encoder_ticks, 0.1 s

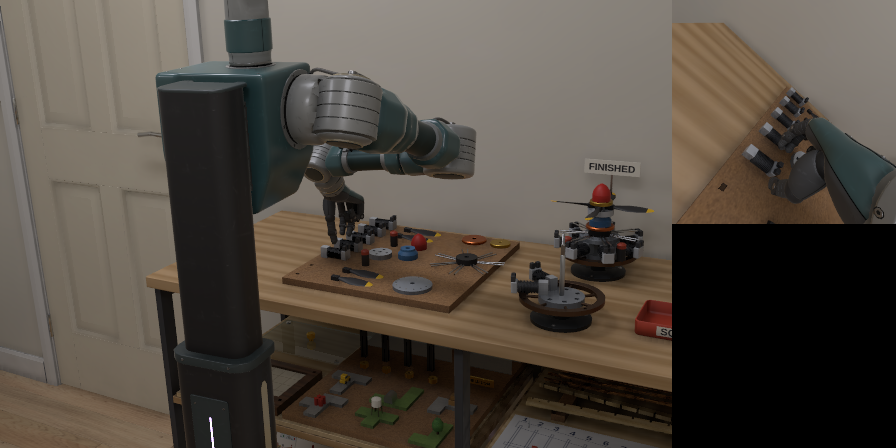R joints 67 14 -94 93 30 -80 88, 538 94 79, -1 -1 -100, 100 -1 -1, 45, tips 14 17 124, 24 77 125, 7 77 126, -10 40 66, -22 39 60. Torso joints 778. Base. Camera -1135 -736 695, 85 43 -30, 43 -90 -5
2814,2206,977,3109,2392,1143,3052,45,14,17,124,24,77,125,7,77,126,-10,40,66,-22,39,60,778,0,0,2048

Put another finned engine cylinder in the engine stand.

2795,2155,978,3049,2375,1123,3081,45,15,17,124,24,77,125,6,77,126,-10,41,65,-21,39,60,778,0,0,2048
